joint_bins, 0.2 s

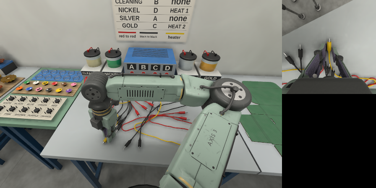R joints 41 99 -79 133 106 -90 -63, 521 158 819, -3 2 -100, 41 91 1, 18. Torso joints 563. Base. Camera 240 5 1300, 75 5 -66, 6 -100 0

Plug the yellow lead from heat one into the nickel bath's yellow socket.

128 128 128 128 128 128 128 0 128 128 128 128
